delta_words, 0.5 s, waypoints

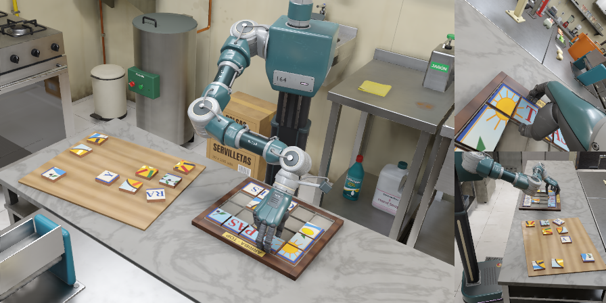R 175 867 981, 0 100 -1, -59 -1 -81, 51, tips 15 13 124, 24 79 125, 6 79 126, -10 43 56, -22 42 51. Base. Camera 897, 3 52 85, 100 -6 0

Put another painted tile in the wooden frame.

R right 0 open 10t500495500i500505500m500506500r500500501l501499501 B500500500
